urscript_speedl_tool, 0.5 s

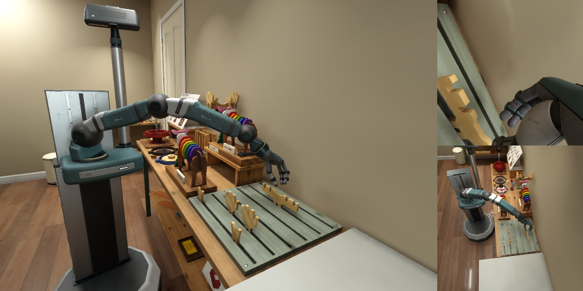R 255 356 778, 23 87 -44, 88 1 48, 24, tips 15 28 125, 24 66 126, 6 67 125. Base. Camera 1254, 1 26 97, 100 -3 0

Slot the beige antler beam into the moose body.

speedl(in_tool([0.049, 0.001, 0.089, 0.00, 0.00, 0.00]), a=5)
rq_move(192)
set_thumb([0.000, 0.000, 0.000])
set_index([0.000, 0.000, 0.000])
set_middle([0.000, 0.000, 0.000])
set_base([0.000, 0.000, 0.000])
